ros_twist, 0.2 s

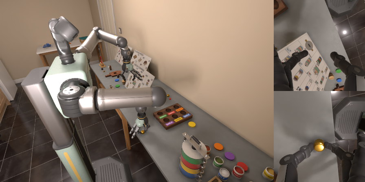R 406 -45 798, -1 0 -100, -100 -8 1, 19, tips 0 -20 144, 23 89 140, 0 17 146, -23 90 140. L 412 299 1074, 0 0 -100, -93 37 0, 53, tips 0 36 145, 23 -101 131, 0 -35 146, -23 -103 129. Base. Camera 210 -784 1665, 20 81 -55, 96 -28 -7

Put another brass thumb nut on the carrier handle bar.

right_twist: {linear: {x: 0.001, y: -0.002, z: 0.030}, angular: {x: 0.00, y: 0.00, z: 0.00}}
right_gripper: {position: 0.004}
right_thumb: {thumb_x: 0.000, thumb_y: 0.000, thumb_z: 0.000}
right_index: {index_x: 0.000, index_y: -0.025, index_z: 0.014}
right_middle: {middle_x: 0.000, middle_y: 0.000, middle_z: 0.000}
right_ring: {ring_x: 0.000, ring_y: -0.005, ring_z: 0.003}
left_twist: {linear: {x: 0.000, y: 0.000, z: 0.000}, angular: {x: 0.00, y: 0.00, z: 0.00}}
left_gripper: {position: 0.053}
left_thumb: {thumb_x: 0.000, thumb_y: 0.000, thumb_z: 0.000}
left_index: {index_x: 0.000, index_y: 0.000, index_z: 0.000}
left_middle: {middle_x: 0.000, middle_y: 0.000, middle_z: 0.000}
left_ring: {ring_x: 0.000, ring_y: 0.000, ring_z: 0.000}
cmd_vel: {linear: {x: 0.000, y: 0.000}, angular: {z: 0.00}}
